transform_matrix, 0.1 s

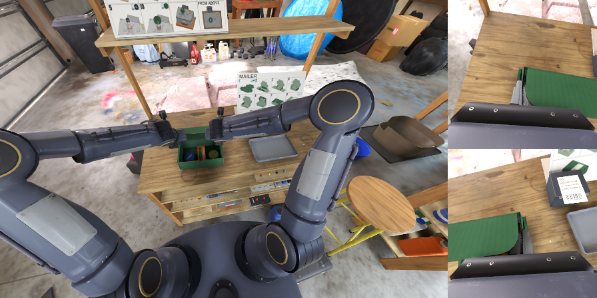R 531 -89 1034, 60 -7 -80, -15 -99 -3, 2. L 551 107 1036, 60 -1 -80, 1 -100 3, 2. Base. Head -12 52. Camera 47 -15 1561, 61 -12 -79, -20 -98 0
right matrix: 0.785 -0.149 0.601 0.531 -0.134 -0.989 -0.069 -0.089 0.604 -0.026 -0.796 1.034; gripper: 0.002
left matrix: 0.798 0.013 0.603 0.551 0.027 -1.000 -0.014 0.107 0.602 0.028 -0.798 1.036; gripper: 0.002
base: 0.000 0.000 0.000
head: -0.202 0.902

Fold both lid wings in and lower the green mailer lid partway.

right matrix: 0.685 -0.152 0.712 0.517 -0.138 -0.987 -0.078 -0.089 0.715 -0.044 -0.697 1.022; gripper: 0.000
left matrix: 0.699 0.008 0.715 0.537 0.030 -0.999 -0.017 0.109 0.715 0.033 -0.699 1.022; gripper: 0.000
